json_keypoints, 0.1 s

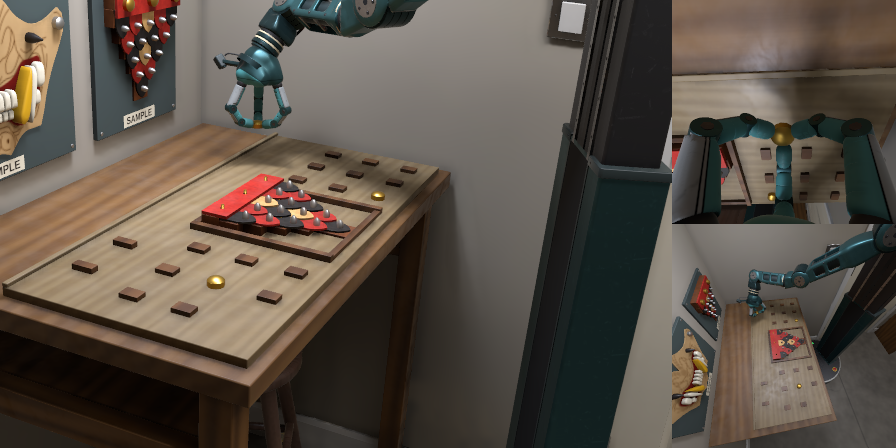R 474 -360 94, 0 0 -100, -81 -59 0, 21, tips 0 -20 136, 16 9 137, -15 9 136. Base. Camera 336 1295 601, -2 -92 -39, -100 -1 7
{"arm": {"points": [474.1, -359.9, 214.0, 490.3, -347.7, 93.9, 457.1, -371.6, 94.0], "thumb": [0.0, -20.4, 135.6], "index": [15.7, 9.1, 136.5], "middle": [-15.4, 8.9, 136.2]}, "base": [0.0, 0.0, 0.000]}

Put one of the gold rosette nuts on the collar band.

{"arm": {"points": [474.1, -360.1, 231.8, 484.4, -352.1, 111.8, 463.0, -367.5, 111.8], "thumb": [0.0, -13.7, 131.7], "index": [2.4, 1.5, 127.5], "middle": [-2.1, 1.3, 127.5]}}
